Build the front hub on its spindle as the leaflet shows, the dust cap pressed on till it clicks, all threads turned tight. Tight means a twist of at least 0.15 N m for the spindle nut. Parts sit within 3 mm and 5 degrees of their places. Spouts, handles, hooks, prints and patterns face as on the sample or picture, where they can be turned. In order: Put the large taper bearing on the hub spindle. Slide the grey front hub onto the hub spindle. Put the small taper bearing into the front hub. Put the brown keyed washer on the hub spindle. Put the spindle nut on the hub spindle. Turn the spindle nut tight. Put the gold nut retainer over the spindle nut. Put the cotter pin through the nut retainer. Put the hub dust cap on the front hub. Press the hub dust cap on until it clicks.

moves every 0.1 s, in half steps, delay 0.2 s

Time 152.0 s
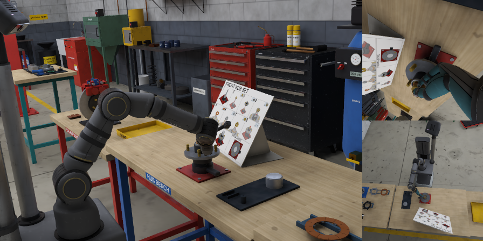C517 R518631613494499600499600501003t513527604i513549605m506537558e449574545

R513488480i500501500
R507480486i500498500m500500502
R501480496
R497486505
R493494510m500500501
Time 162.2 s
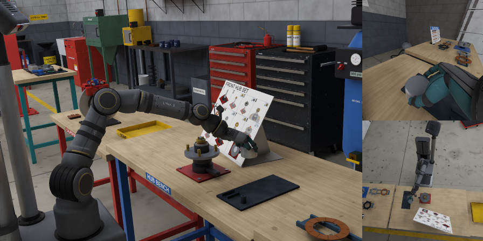C517 R551631590545578544570500428035t513506605i513570605m506538553e439578567

R407432573500478500500
R404442576500478500500
R402454576500478500500
R404482576502478501500
R412508569502480501500
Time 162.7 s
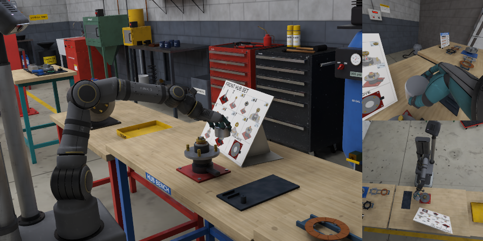C517 R530616607537578550581500441035t513506605i513570605m506538553e424569560

R433528554501484503500
R454530537499490502500
R479522517
R492512504500498500500
hold
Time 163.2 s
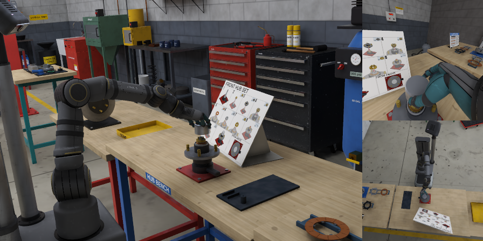C517 R514619619530578554587500451035t513506605i513570605m506538553e417566557

hold
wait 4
R501500498
R501506498
R502510497
R502514497
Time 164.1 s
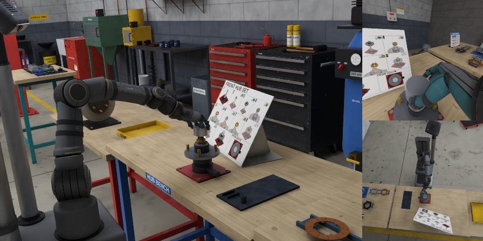C517 R514620619530578555587500451035t513506605i513570605m506538553e416567557

R501514496
R499514497
R501512498
R503512499t502517499
R503512499
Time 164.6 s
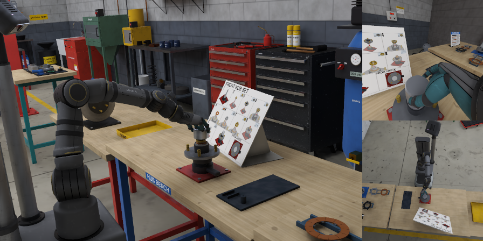C517 R514623619530578554587500452035t513506605i513570605m506538553e416567558

R501514498
R501514498
R501512498
R501512498
R501512498
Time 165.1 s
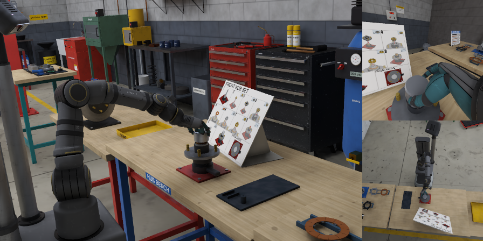C517 R514626619530578554587500451035t514506605i513570605m506538553e416568559

R501512498
R501512498
R501512498
R501514498
R501514498
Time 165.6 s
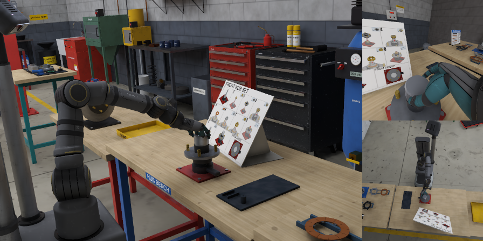C517 R514628619530578555587500451035t514506605i513570605m506538553e416568561

R502514501
R503498499
hold
R503498502t498518498
hold
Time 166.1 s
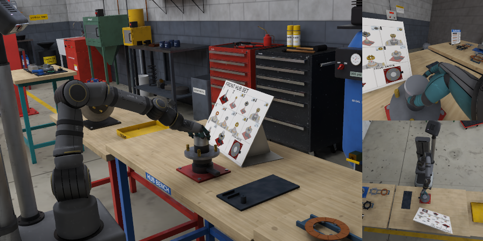C517 R514629619530578555587500451035t515506605i513570605m506538553e415569561

hold
hold
hold
Rt500511499i500490499
Rt500502500i500498500
Rt500499500i500501500
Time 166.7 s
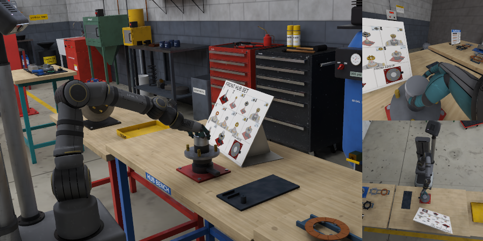C517 R514629619530578555587500451036t513506604i513570605m506538553e415569561

Rt500499500i500501500
Rt500498500i500502500
Rt500498500i500502500
Rt500495500i500506500m500499503
Rt500497500m500499506
Rt500499500m500499506
Ri500501500m500500505
R501494498m500500504
R501480498m500500502
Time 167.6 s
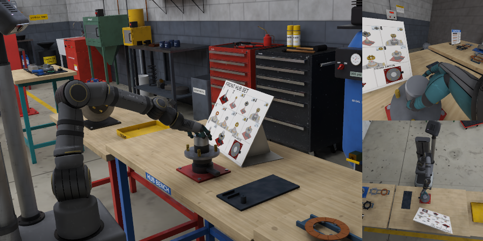C517 R514629619530578554587500451044t513500604i513577605m506536558e415569561

R503466499497500501500m499500502
R502460501492500504500
R501464503483500511500m500500501
R502474504474500514500
R501484506466500518500
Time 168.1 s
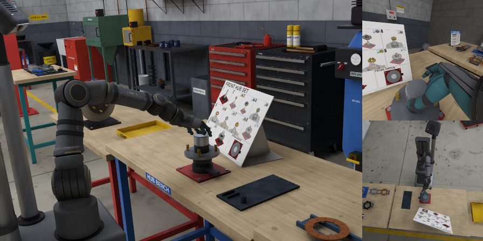C517 R514625619530579553587500451044t513501604i513578605m505536562e416568559

R502490508463500519500
R502490508465500520500
R500492507468500520500
R501492506472500517500
R499496504477500513500
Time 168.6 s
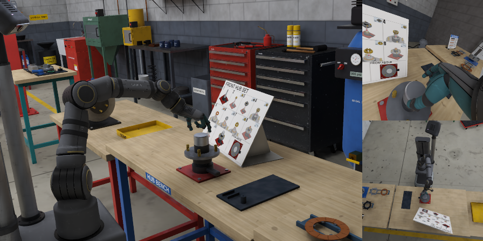C517 R514621620519592533587500451044t513501604i513578605m505536562e421571564

R501496503485500509500
hold
hold
hold
hold
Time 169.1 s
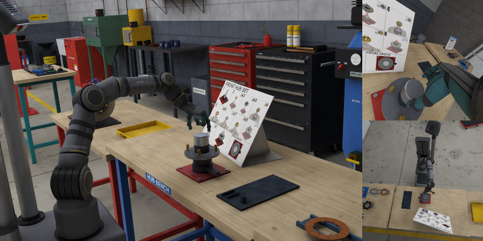C517 R513621621510598518587500451044t513501604i513578605m505536562e426575570

R501500498t507506501i501505499m500500503
Rt533524498i502515496m499505520
Rt547546485i506532486m497536542
Rt538562469i508536479m496581528
Rt506565460i507525482m496584503
Rt489546470i504512489m503555485
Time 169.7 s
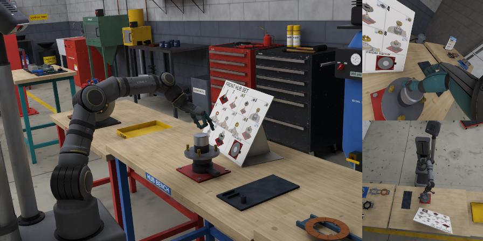C517 R513621621510598518587500451034t553530599i516601598m502552597e426575570

Rt486525483i502503497
Rt491507496i499494506m503504496
Rt496492506i494474519m500475513
Rt492479512i492447523m500432507
Rt483468509i494437515m501420480
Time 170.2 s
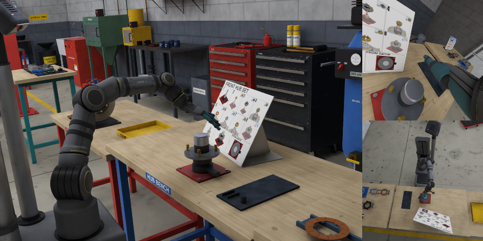C517 R513621621510598518587500451021t549585563i521615587m503623591e426575570

Rt473462499i498450504m502441461
Rt478471495i501471498m502476465
Rt485482495i501488498m501495484
Rt495494498i500496499m500499493
Rt499498499m500500497
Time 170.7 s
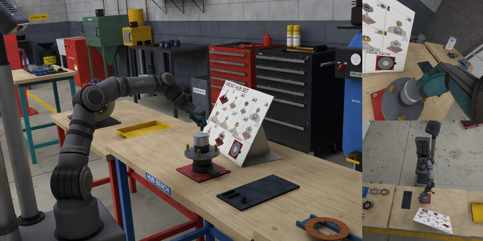C517 R513621621510598518587500451000t523543570i514546606m505537566e426575570

R501502498t499499499i500497499
R501508498t499498499i500497499
R501512498
R501514498t499499500
R501512498
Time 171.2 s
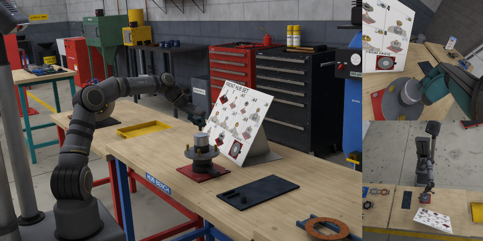C517 R513621621510598518587500451000t519538568i514540605m505537562e426575570

R501512498t499500500
R503512499
R501514498
R501514498
R501516498
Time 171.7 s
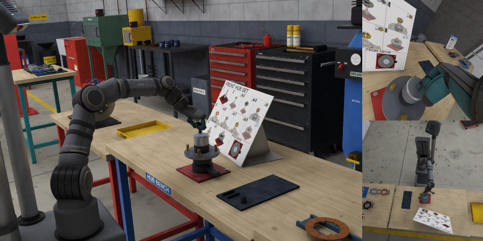C517 R513624621510598518587500451000t518537568i515539604m505537562e425576570

R500520500
R500524500
R500528500
R499532502
R499536502
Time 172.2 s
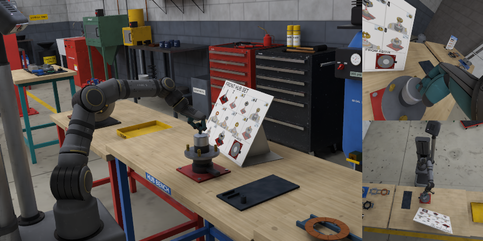C517 R514625620511598519587499451000t518537567i515537603m505537562e425576571

R498540503
R496546502
R495550504i499506502
R503502502499500502500
R503502502500500500500i499508503
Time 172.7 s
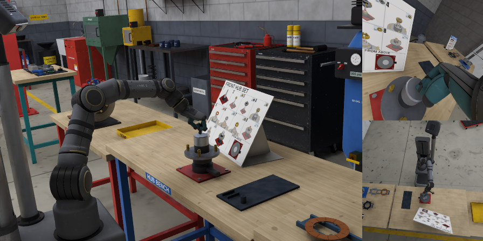C517 R514625620512597519587499451000t518536568i515535602m505537562e425575571

Ri498509503
hold
Ri498509503
Ri498510503
R506500499i498511503
R504488498
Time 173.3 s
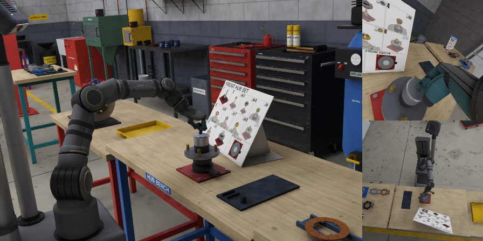C517 R514625620512597520587499451000t518537568i515537604m505537562e425575570

R499474494
R484456487i499504501
R468450479i500497499
R455454470i501495499
R452464468
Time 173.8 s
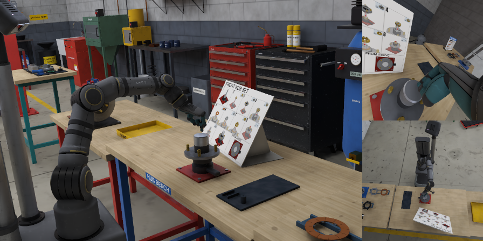C517 R513620619512597520587499451000t518537567i513546606m505537562e425574569

R458474472
R473482480
hold
R496496495
hold
